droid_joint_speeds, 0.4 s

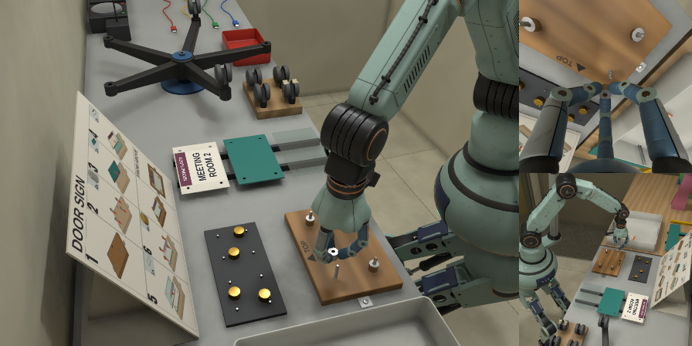R joints -52 25 98 -11 51 -59, 297 395 90, 0 0 -100, -47 88 0, 12, tips 0 -14 145, 12 7 146, -13 7 146. Torso joints 189. Base. Camera 330 965 724, 14 -76 -64, -98 -18 1

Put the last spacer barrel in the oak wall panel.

[-0.03, -0.04, 0.07, -0.01, -0.03, 0.04, 1.00, 0.000, 0.000, 0.000, 0.000, 0.000, 0.000, 0.000, 0.000, 0.000, 0.000, 0.000, 0.000, 0.000]
